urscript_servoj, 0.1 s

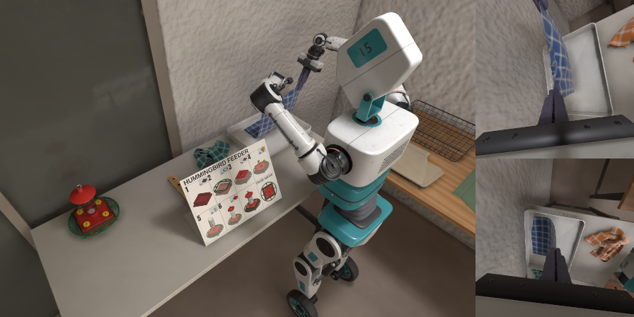R joints 120 40 -120 67 -52 79 -70, 584 -258 266, 11 29 -95, -99 2 -10, 2. L joints 127 11 -125 87 -72 40 -25, 595 -24 253, 48 -30 -83, -86 1 -50, 2. Torso joints 400. Base. Camera -314 923 1120, 56 -46 -69, -64 -77 0
servoj([2.0970, 0.6908, -2.0934, 1.1676, -0.9002, 1.3744, -1.2181]) # right
rq_move(251) # right
servoj([2.2101, 0.1944, -2.1895, 1.5229, -1.2515, 0.7029, -0.4404]) # left
rq_move(251) # left
set_torso([0.400])
set_base([0.000, 0.000, 0.0000])

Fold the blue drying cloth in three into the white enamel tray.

servoj([2.1175, 0.7095, -2.0839, 1.1992, -0.9345, 1.3167, -1.2152]) # right
rq_move(255) # right
servoj([2.1927, 0.1928, -2.1623, 1.4624, -1.2216, 0.7403, -0.4997]) # left
rq_move(254) # left
